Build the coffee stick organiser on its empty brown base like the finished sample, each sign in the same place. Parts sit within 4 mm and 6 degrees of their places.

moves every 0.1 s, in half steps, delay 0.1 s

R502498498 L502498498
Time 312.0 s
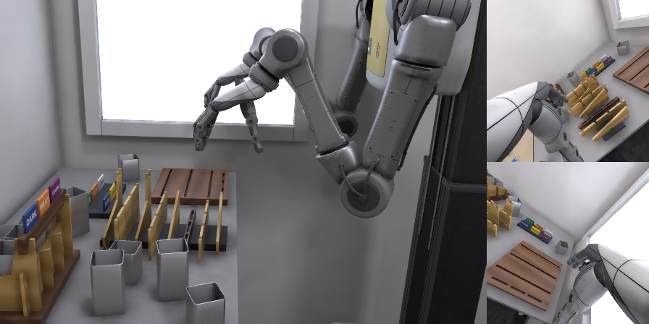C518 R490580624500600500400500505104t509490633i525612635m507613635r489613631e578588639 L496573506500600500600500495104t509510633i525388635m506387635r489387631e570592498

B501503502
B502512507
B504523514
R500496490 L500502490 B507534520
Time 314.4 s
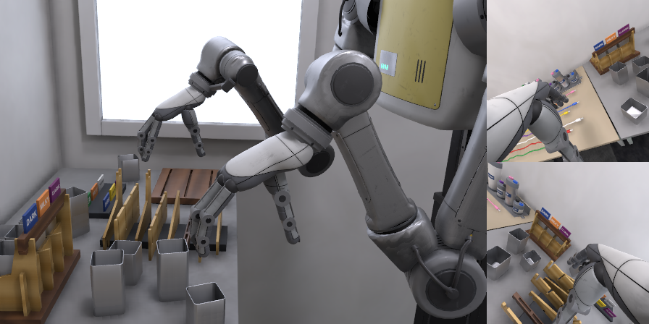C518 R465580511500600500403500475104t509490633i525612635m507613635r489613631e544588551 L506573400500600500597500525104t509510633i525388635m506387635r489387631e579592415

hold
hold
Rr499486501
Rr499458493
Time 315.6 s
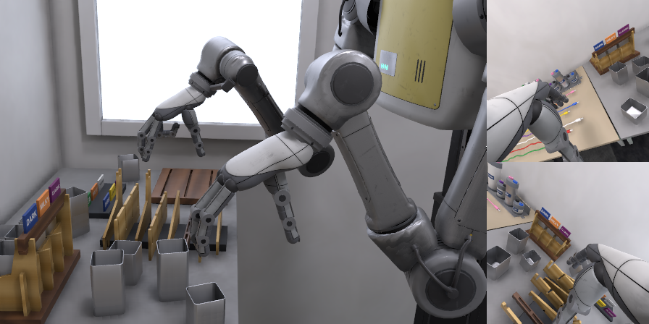C518 R465580511500600500403500475104t509491633i526611635m507612635r489543573e544588551 L506573400500600500597500525104t509510633i525388635m506387635r489387631e579592415

R492506502t502510500i500491500m500490500
R488510502500502500500t502509500i500491500m500489500
R484514506500504502500t502510500i500490500m500489500
R480516508500506502500t502510500i500489500m500490500
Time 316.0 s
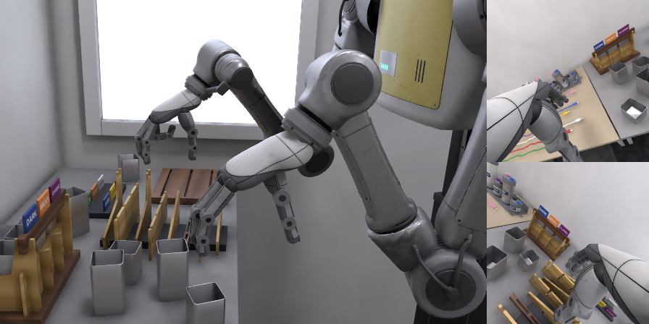C518 R462582512500600500403500477079t511504634i526599636m506600635r489543572e544588551 L506573400500600500597500525104t509510633i525388635m506387635r489387631e579592415

R480518506500506502500t502511500i500489500m500490500
R480518506500506502500t502510500i500490500m500489500
R480516506500506500500t502510500i500490500m500489500
R478516506500506500500t501509500i500490500m500489500
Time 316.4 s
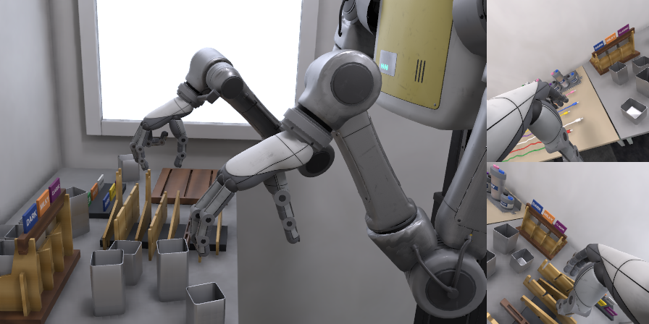C518 R458587513500600500402500481052t513517634i526585636m506586635r489543572e544588551 L506573400500600500597500525104t509510633i525388635m506387635r489387631e579592415

R478516506500506502500t501509500i500489500m500489500
R480518506500504502500t501509500i500489500m500489500
R480518506500504502500t501509500i500494500
R480516508500506502500t501504500i500494500m500495500
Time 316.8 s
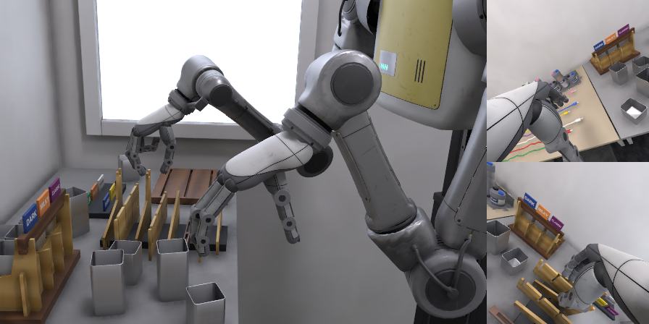C518 R452591515500600500401500485027t515528634i526571636m506572635r489543572e543588550 L506573400500600500597500525104t509510633i525388635m506387635r489387631e579592415

R480516506500506502500t500503500m500496500
R480516506500506502500t500503500
R480518506500506500500t500505499i499497499m500497499r500500499
R480518506500506500500t500499500i500500499m501500500
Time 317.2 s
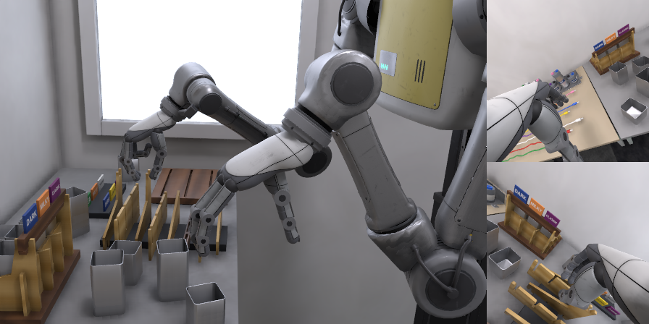C518 R447595516499600500401499490018t516533634i526567636m506567635r489543572e542588550 L506573400500600500597500525104t509510633i525388635m506387635r489387631e579592415

R478516506500506502500t500500501i500501500
R478516506500504502500m500501500
R480516506500504502500t500501500r500500501
R480516508500506502500
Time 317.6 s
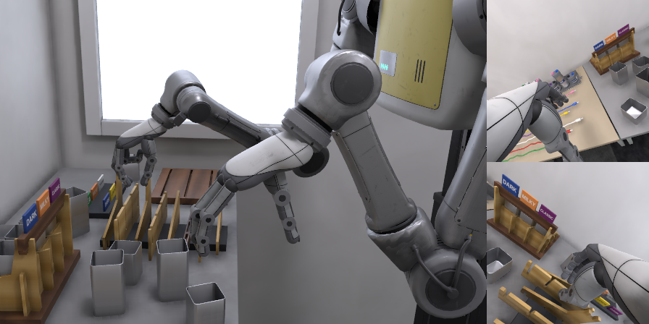C518 R442599518499600500400499493018t516533635i526568635m507567635r489543571e541588549 L506573400500600500597500525104t509510633i525388635m506387635r489387631e579592415

R480516508500506502500
R482514506500504502500
R486512504500504500500
R490508502
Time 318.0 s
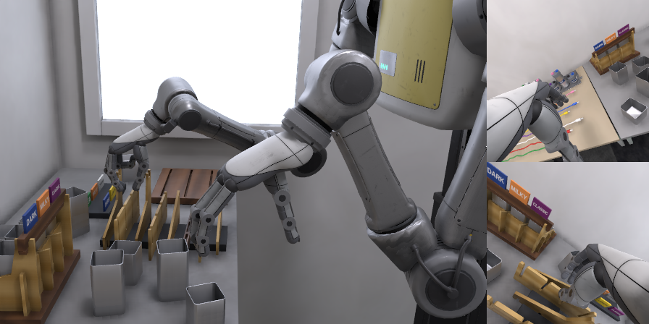C518 R437603519498600499400498497018t516534634i526568635m507567635r489543572e539587548 L506573400500600500597500525104t509510633i525388635m506387635r489387631e579592415

R496504500502502502500
R500500500
R502498500500500500500
hold
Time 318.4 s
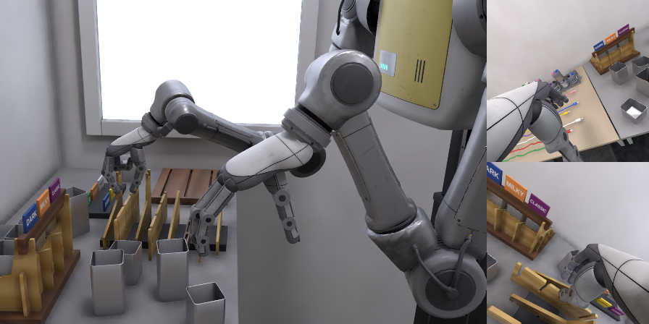C518 R436604520498600500400498499018t516534634i526568636m507567635r489543572e539587547 L506573400500600500597500525104t509510633i525388635m506387635r489387631e579592415

hold
R502510500
R500526500
R500534500
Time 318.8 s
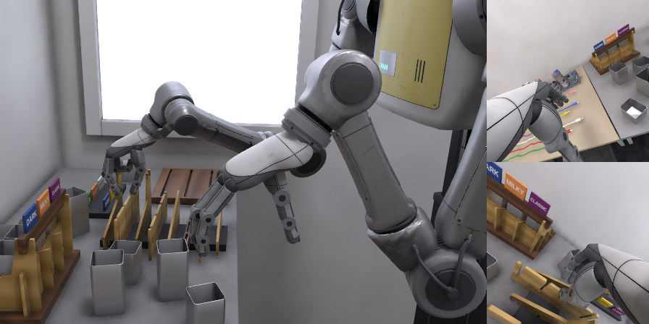C518 R436606520498600500400498498018t516534634i526568635m507567635r489543572e539587547 L506573400500600500597500525104t509510633i525388635m506387635r489387631e579592415

R502534500i500499500
R504526500t501504500i500496500m500496500
R502514500t501505500i500495500
Ri500494500m500496500
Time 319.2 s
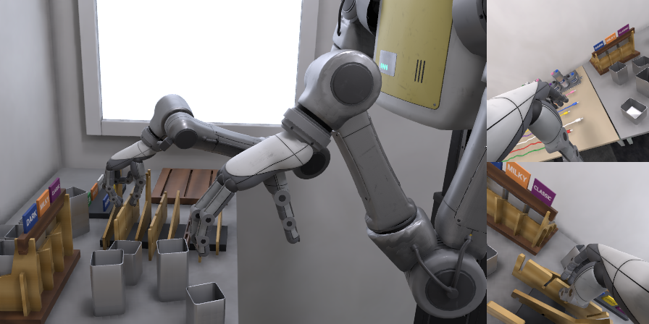C518 R436613520499600500400499498013t516536634i526565636m507565635r489543572e541588547 L506573400500600500597500525104t509510633i525388635m506387635r489387631e579592415

R502498500t501504500i500494500m500496500
Rt501504500i500494500m500496500
Rt501504500i500494499m500495500
Rt500499500i500499499m500495500
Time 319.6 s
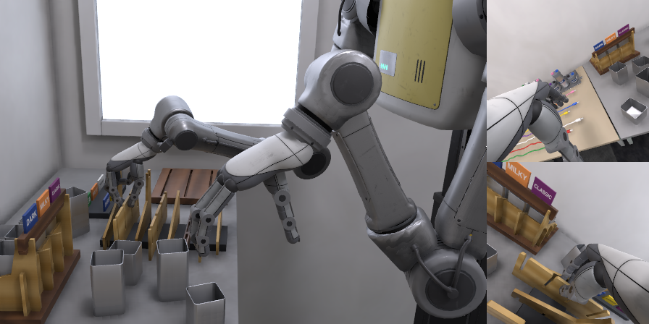C518 R436613520498600500400498498004t517540635i526559636m507560635r489543572e542588547 L506573400500600500597500525104t509510633i525388635m506387635r489387631e579592415

Rm500495500
Rt501507498i499496499m500499499r500500499
Rt502514496i498493499m500498498r500500497
R502490500t502519494i498492498m500496497
